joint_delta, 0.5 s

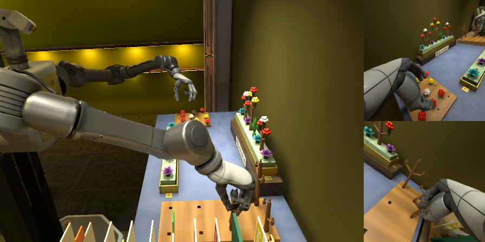R joints 102 73 -122 95 75 -29 57, 751 -418 113, 1 0 -100, 100 0 1, 5, tips 17 39 134, 26 60 136, 7 60 136, -11 45 65. L joints 29 69 -13 103 96 -64 9, 632 377 111, -9 -42 -91, -91 40 -9, 62, tips 12 -12 134, 25 -89 136, 7 -90 135, -11 -44 71. Torso joints 629. Base. Camera 640 -918 586, -2 91 -42, 100 0 -5

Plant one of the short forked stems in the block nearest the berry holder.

R558495508616416418648495t501506498i499496499m500497499r500500500 L500500500500500500500501t500500500r500500500 B500500500
